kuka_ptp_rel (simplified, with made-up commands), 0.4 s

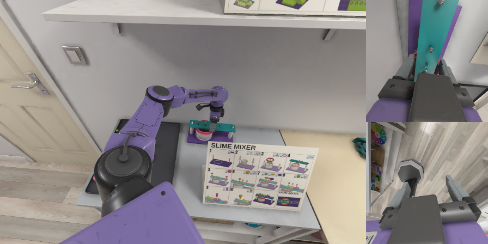R joints 169 -19 -34 129 44 -65 -31, 348 -376 364, 0 0 -100, 0 -100 0, 94. L joints 78 57 81 58 -61 -83 -16, 560 502 107, -1 0 -100, -65 -76 0, 65. Torso joints 816. Base. Head 58 46. Camera 93 68 772, 37 59 -72, 85 -53 0

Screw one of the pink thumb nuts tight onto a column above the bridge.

R: PTP_REL {A1 0.15, A2 -0.12, A3 0.04, A4 0.11, A5 0.01, A6 -0.05, A7 0.04}
L: PTP_REL {A1 6.56, A2 11.44, A3 -1.46, A4 13.30, A5 0.60, A6 -5.39, A7 4.96}
